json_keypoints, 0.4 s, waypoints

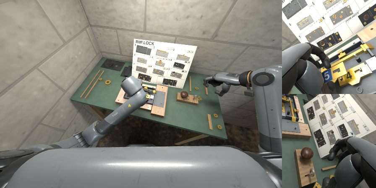R 421 -393 1030, 1 1 -100, 86 50 1, 23, tips 17 19 108, 26 73 108, 6 44 75, -13 40 67. L 476 10 941, 1 0 -100, -99 11 -1, 16, tips 17 -24 108, 26 -67 109, 6 -45 64, -14 -43 56. Base. Camera 120 -1 1453, 55 -1 -84, -1 -100 0
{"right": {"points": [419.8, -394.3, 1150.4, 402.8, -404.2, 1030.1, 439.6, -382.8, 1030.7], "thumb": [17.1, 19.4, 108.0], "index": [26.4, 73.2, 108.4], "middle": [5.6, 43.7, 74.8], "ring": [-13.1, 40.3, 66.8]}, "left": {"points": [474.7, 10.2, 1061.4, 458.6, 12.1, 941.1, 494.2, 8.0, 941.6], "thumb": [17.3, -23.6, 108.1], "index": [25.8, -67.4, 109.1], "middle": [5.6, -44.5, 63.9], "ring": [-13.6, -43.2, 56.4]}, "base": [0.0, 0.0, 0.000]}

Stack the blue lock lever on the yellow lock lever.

{"right": {"points": [420.2, -393.6, 1150.4, 402.7, -403.5, 1030.2, 439.6, -382.4, 1030.6], "thumb": [17.1, 18.6, 108.1], "index": [26.0, 72.7, 108.5], "middle": [5.6, 43.5, 74.8], "ring": [-13.2, 40.3, 66.3]}, "left": {"points": [465.2, -25.0, 1034.3, 456.5, -24.2, 914.2, 477.2, -26.1, 914.5], "thumb": [18.1, -27.7, 106.8], "index": [25.8, -63.4, 107.6], "middle": [5.6, -44.5, 63.8], "ring": [-13.5, -43.2, 56.3]}}
